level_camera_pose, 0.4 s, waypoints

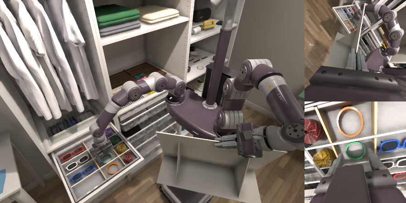R -313 910 622, 1 100 -2, -78 -1 -63, 74. L 214 498 381, -63 65 42, 17 -41 90, 7. Base. Camera 959, -2 63 78, 100 4 0
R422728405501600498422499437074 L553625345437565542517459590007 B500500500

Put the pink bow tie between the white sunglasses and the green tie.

R432715423501600499414500448074 L554624345437565542517459590000
